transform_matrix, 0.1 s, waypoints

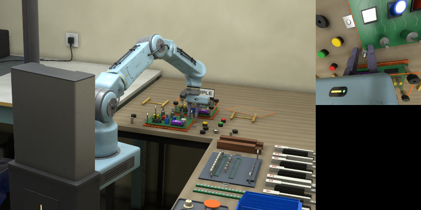R 681 -50 39, -25 -6 -97, -24 97 0, 23. Base. Camera -1339 -1069 775, 82 48 -30, 52 -85 4
matrix: -0.937 -0.242 -0.250 0.681 -0.233 0.970 -0.063 -0.050 0.258 -0.001 -0.966 0.039; gripper: 0.023
base: 0.000 0.000 0.000

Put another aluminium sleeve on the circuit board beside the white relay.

matrix: -0.937 -0.242 -0.252 0.681 -0.234 0.970 -0.063 -0.051 0.260 0.000 -0.966 0.039
